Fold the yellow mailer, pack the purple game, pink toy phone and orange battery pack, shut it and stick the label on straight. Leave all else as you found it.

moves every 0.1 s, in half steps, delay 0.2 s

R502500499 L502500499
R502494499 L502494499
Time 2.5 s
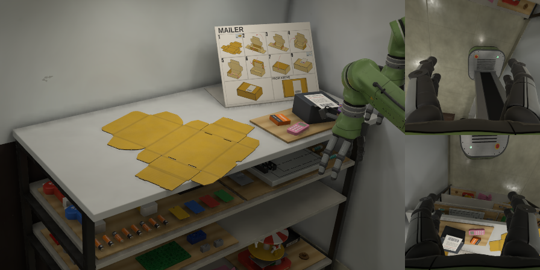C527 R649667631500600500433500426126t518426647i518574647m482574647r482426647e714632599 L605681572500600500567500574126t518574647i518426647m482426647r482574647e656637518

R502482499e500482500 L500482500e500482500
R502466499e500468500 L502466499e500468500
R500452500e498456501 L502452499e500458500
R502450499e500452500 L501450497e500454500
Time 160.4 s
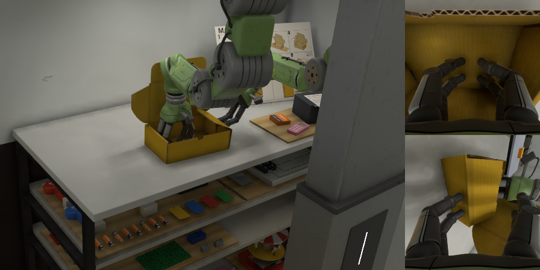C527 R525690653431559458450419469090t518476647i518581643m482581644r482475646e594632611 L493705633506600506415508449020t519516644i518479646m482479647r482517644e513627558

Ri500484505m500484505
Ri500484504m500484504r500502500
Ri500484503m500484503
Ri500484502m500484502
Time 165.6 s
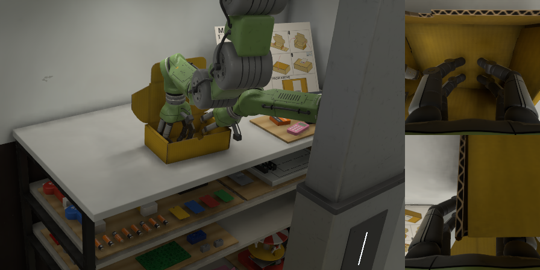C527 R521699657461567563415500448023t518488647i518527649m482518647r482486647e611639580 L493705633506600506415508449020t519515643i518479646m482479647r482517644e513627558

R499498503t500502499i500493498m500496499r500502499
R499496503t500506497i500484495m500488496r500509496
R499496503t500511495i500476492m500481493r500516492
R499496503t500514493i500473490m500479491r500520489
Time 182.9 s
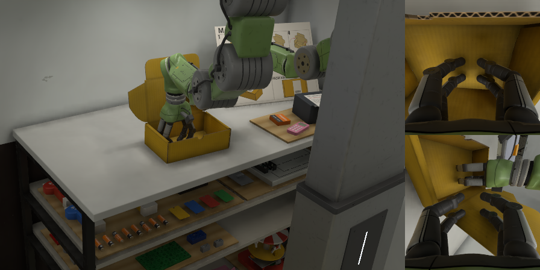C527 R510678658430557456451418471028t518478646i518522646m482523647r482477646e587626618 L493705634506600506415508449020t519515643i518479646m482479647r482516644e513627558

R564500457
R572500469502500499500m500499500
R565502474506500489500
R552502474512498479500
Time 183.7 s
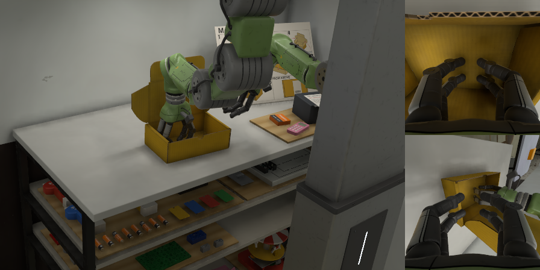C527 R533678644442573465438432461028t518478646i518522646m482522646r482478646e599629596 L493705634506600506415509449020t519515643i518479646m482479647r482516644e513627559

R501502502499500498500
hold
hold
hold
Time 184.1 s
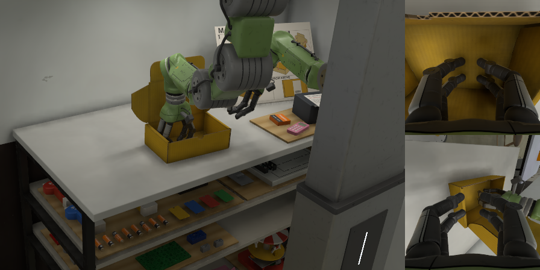C527 R534678644443574465437433461028t518478646i518522646m482522646r482478646e599629595 L493705634506600506415508449020t519515643i518479646m482479647r482516644e513627559

Rt500494500i500506500m500506500r500494500 L504508489
Rt500489500i500511500m500511500r500489500 L504488489
L500468491
L498450496
L500434491505500491500t500502500i500499500m500499500r500502500
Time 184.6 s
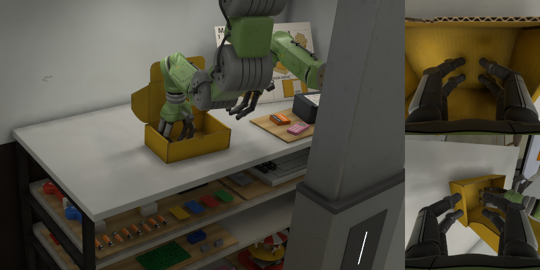C527 R534678644443574465436433461047t518468646i518531646m482531646r482468646e599629595 L493701633507600506415509449025t519521646i518479646m482479647r482521646e514627557

R499500494502500499500 L500422485508498483500
R483502486508500490500 L485430476511498475500r500501500
R464506479514500478500 L468446469514498469500
R454506477516500473500 L454466462516500468500
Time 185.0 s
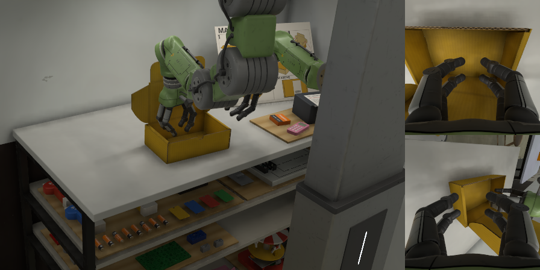C527 R533678643446577467434436460049t518467646i518533646m482533646r482467646e599629594 L492687630517598512417521449028t519522646i518478646m482478647r482522646e513624552

R453506475516500473500 L444484460517500470500
R453506473518500472500 L442494461517500470500
R453508475518500472500 L441494463517500470500
R454512477519498474500 L440494470517500470500
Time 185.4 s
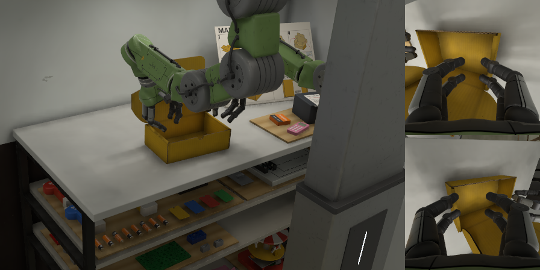C527 R521681638466592478422460452050t518467646i518533646m482533646r482467646e595628594 L480682621541587526426549454028t519522646i518478646m482478647r482522646e506623547

R450518483517498475500 L437494478518500472500
R445534499514500478500 L433494489518500472500
R440548514512500483500 L432494496518500472500
R452552520508500488500 L435494503517500475500
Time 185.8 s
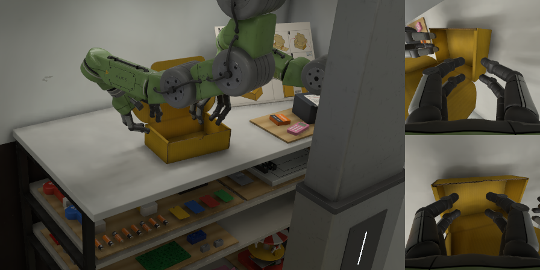C527 R510687636484598489417481448050t518467646i518533646m482533646r482467646e585627598 L466680618560571537439570462028t519522646i518478646m482478647r482522646e492620549

R469544519506500493500 L440494508514500478500
R482536513 L452492515510500484500
R492530506503500501500 L471492524506498493500
R499524503 L486494533502498499500
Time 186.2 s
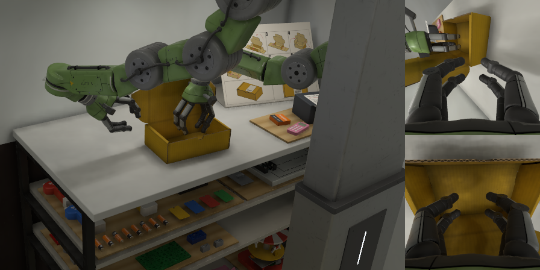C527 R503697640490599492416487447050t518467646i518533646m482533646r482467646e575626602 L454679621570557543452582470028t519522646i518478646m482478647r482522646e472611556

R501520502 L495496527
R499512503 Le471458522
R503504501502500499500 L503498501
L502496499500500500500
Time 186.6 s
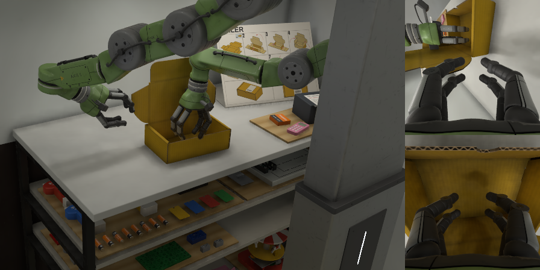C527 R502700640489599493416487447050t518467646i518533646m482533646r482467646e574627603 L452679625570556543452583470028t519522646i518478646m482478647r482522646e464603563

hold
hold
hold
hold
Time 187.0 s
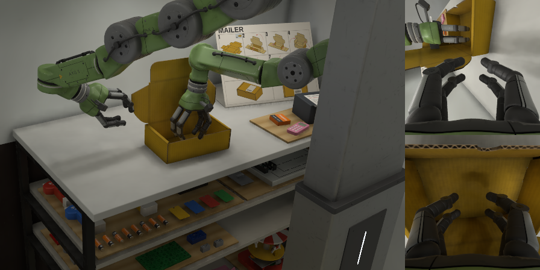C527 R502700640490599494416488447050t518467646i518533646m482533646r482467646e574627603 L452679625570556543452583470028t519522646i518478646m482478647r482522646e464602563

hold
R504498500
hold
R504498498
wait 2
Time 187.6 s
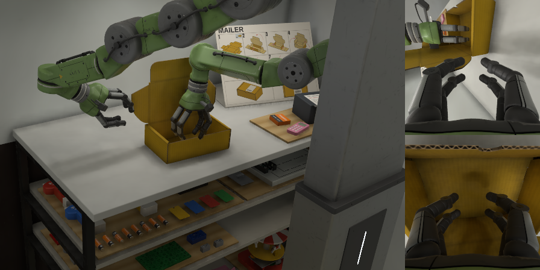C527 R503700640490599494416488447050t518467646i518533646m482533646r482467646e574627603 L452679625570556543452583470028t519522646i518478646m482478647r482522646e464602563

R504508498 L514494507e513510500
R503516497 L524492513499500503500
R503518497498502501500 L527492516
R505516496 L529492515e530528497
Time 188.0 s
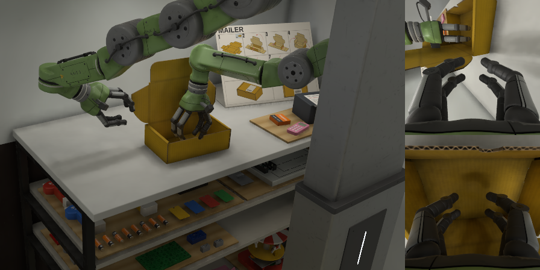C527 R503703640490599493416488447050t518467646i518533646m482533646r482467646e574626603 L454678628570557543451582470028t519522646i518478646m482478647r482522646e467605563

R504508498 L518492510501500502500e519518498
hold
Rr500500501
hold
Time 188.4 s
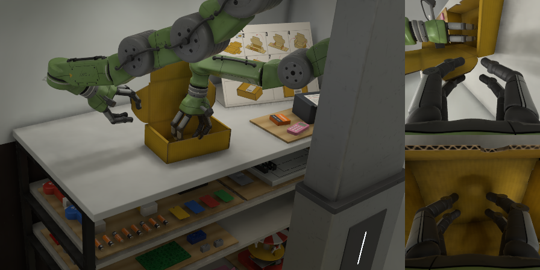C527 R503704640490599493416488448049t518468646i518533646m482533646r482467646e573627603 L457677629569558543450581470028t519522646i518478646m482478647r482522646e471609562

R502504499
R502514499
R504522498
R505524496t500499501
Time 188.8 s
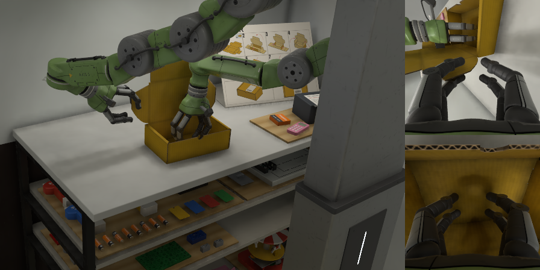C527 R502704640490599494415488448049t519468646i518533646m482533646r482468646e573626603 L457677629569558543451582470028t519522646i518478646m482478647r482522646e471609562

R505524496
Rt500498502r500497502
Rt500497502
L501500502
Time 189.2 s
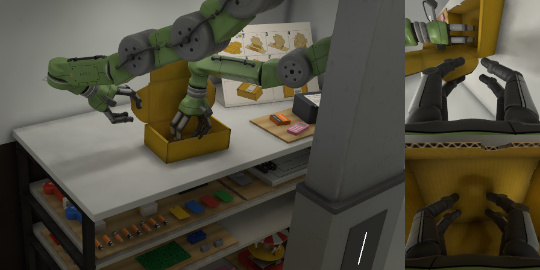C527 R503704640491599495415490448048t519469646i518533646m482533646r482469646e572626604 L457677629569558543451582470028t519522646i518478646m482478647r482522646e471608562

Rr500496502
R506526495t500496502
Rr500496502 L503500492500498500500
Rr500495502 L509500481
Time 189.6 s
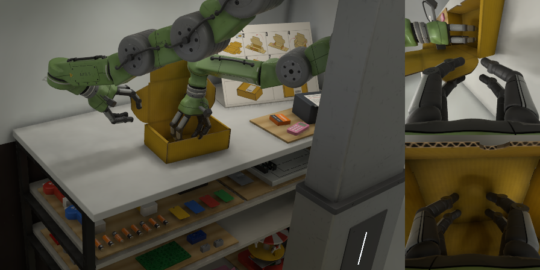C527 R502704640491599495415490448049t519468646i518533646m482533646r482468646e572626604 L457677629569558543451582470028t519522646i518478646m482478647r482522646e471608562

R506528495t499496502 L517500470
R506526495 L523500468
Rt499495502r500495502 L528500470
Rr500495502 L530500475
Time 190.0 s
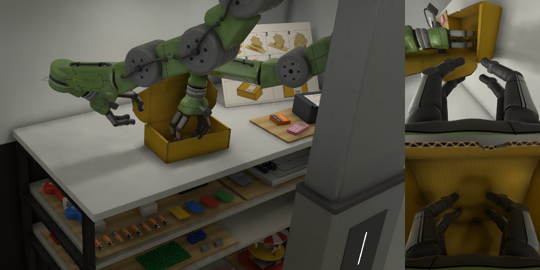C527 R502704640491600495415490448049t519468646i518533646m482533646r482468646e571626604 L460677623568558544451581469028t519522646i518478646m482478647r482522646e478615556

L535502480
Rr500494502 L540502486
L542502496
L543500507
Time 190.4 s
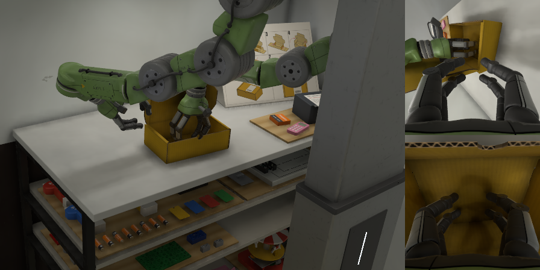C527 R502704640491600495415490448050t519467647i518533646m482533646r482468646e571626604 L467677618568558544451581469028t519522646i518478646m482479646r482522646e486620550

L542500516m500498501
L540502524m500497501
L534502531m500496501
L530502537
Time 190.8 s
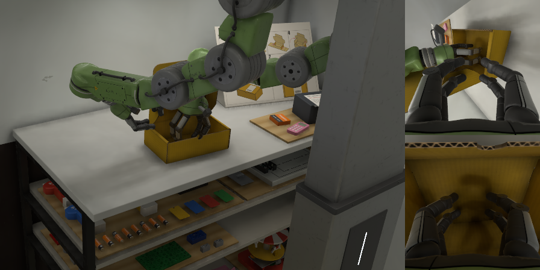C527 R502704640491599495415490448050t519467647i518533646m482533646r482467647e571626604 L476677621569558544451582469028t519522646i518478646m482480646r482522646e493623549

L525500539
Rr500494502 L517500543m500496501
L508500547
L501500546m500496501
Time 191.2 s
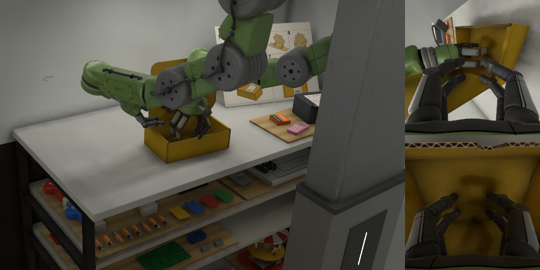C527 R502704640491599495415490448050t519467647i518533646m482533646r482467647e571626604 L481677628569558544451582470028t519522646i518478646m482479646r482522646e494623552

Rt498496501 L494500540
L491500533m500497501
L491500524
L495500509m500498501
